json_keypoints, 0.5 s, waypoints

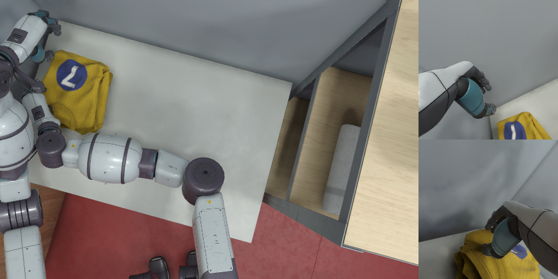R 844 257 861, 41 10 -91, 88 21 42, 42, tips 20 27 153, 30 89 155, 6 89 154. L 929 113 1125, 15 -6 -99, -91 37 -17, 40, tips 22 -28 153, 30 -88 154, 6 -89 154. Base. Camera 526 -243 2134, 8 -2 -100, -16 -99 0
{"right": {"points": [795.1, 245.4, 969.5, 816.7, 250.6, 847.6, 871.1, 263.9, 873.4], "thumb": [20.4, 26.5, 153.2], "index": [30.2, 88.7, 154.9], "middle": [5.8, 88.6, 154.4]}, "left": {"points": [910.6, 120.5, 1243.8, 901.5, 124.5, 1120.4, 956.6, 101.9, 1130.4], "thumb": [21.6, -27.5, 153.4], "index": [29.9, -87.9, 154.4], "middle": [6.0, -88.6, 154.2]}, "base": [0.0, 0.0, 0.000]}

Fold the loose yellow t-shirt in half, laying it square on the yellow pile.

{"right": {"points": [797.1, 249.2, 967.7, 819.4, 254.7, 846.0, 873.1, 267.8, 871.7], "thumb": [23.0, 27.6, 153.8], "index": [30.0, 88.7, 154.5], "middle": [5.8, 88.5, 154.3]}, "left": {"points": [911.2, 121.1, 1243.2, 901.9, 125.1, 1119.8, 957.4, 102.4, 1129.9], "thumb": [21.4, -27.3, 153.1], "middle": [5.8, -89.2, 154.7]}, "base": [0.0, -0.1, 0.000]}
